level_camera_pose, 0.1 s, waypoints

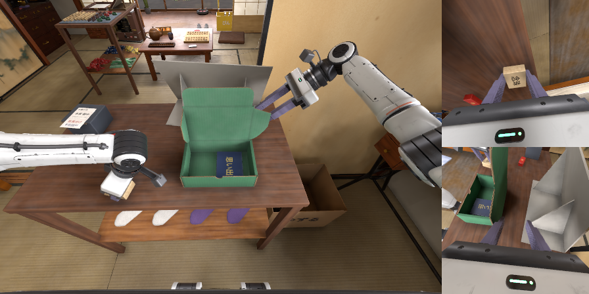R 137 384 469, -70 71 0, 0 0 100, 60. L -309 498 252, -49 87 10, -20 0 -98, 54. Base. Head 0 50. Camera 1276, 0 77 64, 100 0 0
R534596367430571500500500600060 L423624313451587510480500402054 B500500500 E500500

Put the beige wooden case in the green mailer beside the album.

L425620312451587510480500402048 E499500
